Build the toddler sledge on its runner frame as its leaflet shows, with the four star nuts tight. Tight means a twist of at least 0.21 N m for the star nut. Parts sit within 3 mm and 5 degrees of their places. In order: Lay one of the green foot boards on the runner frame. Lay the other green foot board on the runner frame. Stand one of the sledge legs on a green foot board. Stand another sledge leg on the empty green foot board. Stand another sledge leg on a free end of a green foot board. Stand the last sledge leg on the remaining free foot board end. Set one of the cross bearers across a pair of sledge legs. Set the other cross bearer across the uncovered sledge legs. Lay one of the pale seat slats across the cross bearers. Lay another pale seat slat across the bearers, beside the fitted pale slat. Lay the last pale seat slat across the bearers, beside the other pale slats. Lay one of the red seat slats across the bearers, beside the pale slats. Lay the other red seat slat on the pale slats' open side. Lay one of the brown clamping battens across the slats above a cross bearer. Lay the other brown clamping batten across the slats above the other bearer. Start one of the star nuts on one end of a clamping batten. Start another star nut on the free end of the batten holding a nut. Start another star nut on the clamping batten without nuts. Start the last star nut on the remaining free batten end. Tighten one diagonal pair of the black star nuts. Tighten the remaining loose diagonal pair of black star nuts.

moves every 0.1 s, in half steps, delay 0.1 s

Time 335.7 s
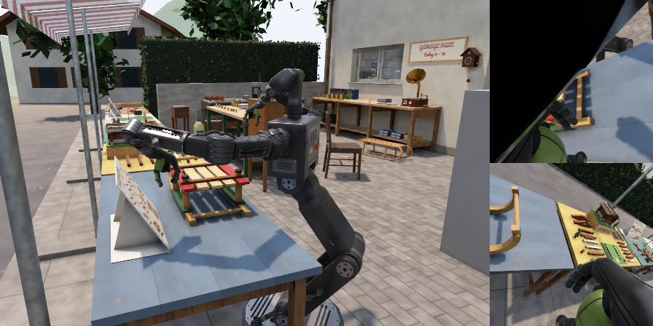C515 R514570742500600500405500531042t515518624i524575625m506575625r490540566l478539560e602559745 L432591539500600498430499429041t515481624i524425625m506425625r490459566l478461560e482555508

R480496461500474500500 L506496535500476500500
R475498450500466500500 L508496543500468500500
R472498444500464500500 L509496549503464499500
R469498441500464500500 L509498552503462499500
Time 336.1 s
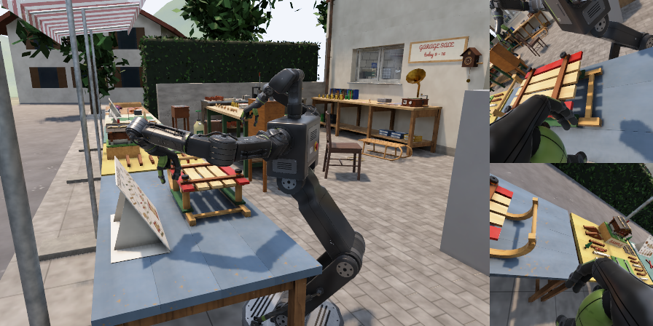C515 R510568734500600500401500514042t515518624i524575625m506575625r490540566l478539560e599556745 L433590546501600498443499418041t515481624i524425625m506425625r490459566l478461560e484557506

R469498441499462502500 L509498552500464500500
R471500443499462502500 L509498552500464500500
R472500444500462500500 L509496552502462501500
R471498443500462500500e460474502 L509496552502462501500
